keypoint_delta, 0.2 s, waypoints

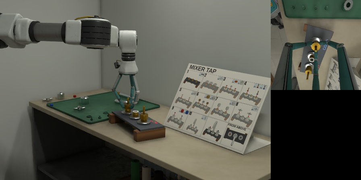R -29 485 1709, 0 100 0, 98 0 19, 27, tips 0 -20 198, 17 10 199, -17 10 198. Base. Camera 571, 0 24 97, 100 -1 0

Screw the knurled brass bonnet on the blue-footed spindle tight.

R500498499509501529493501473t500530489i460476479m535477482 B500500500
